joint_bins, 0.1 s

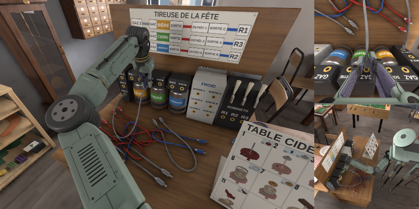R joints -69 101 73 73 -95 -95 -6, 784 313 206, 25 0 -97, -1 100 0, 15. Torso joints 602. Base. Camera 235 33 563, 72 30 -63, 38 -92 0

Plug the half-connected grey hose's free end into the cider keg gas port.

130 128 128 125 128 128 129 0 128 128 128 128
